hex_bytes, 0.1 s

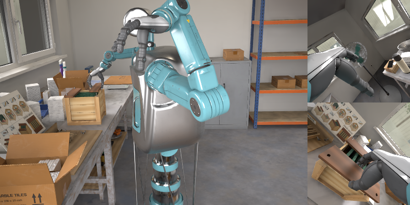R -396 433 1954, 0 100 0, -100 0 1, 53, tips 15 12 124, 24 80 125, 7 80 125. L -61 95 743, -33 86 -40, 42 51 75, 96, tips 15 12 123, 21 -106 124, 4 -106 125. Base. Camera 666, -1 27 96, 100 3 0

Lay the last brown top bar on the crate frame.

8098018098008008009B8800800800800800800800800800800800800800800800000800800800800800800800800800800800800
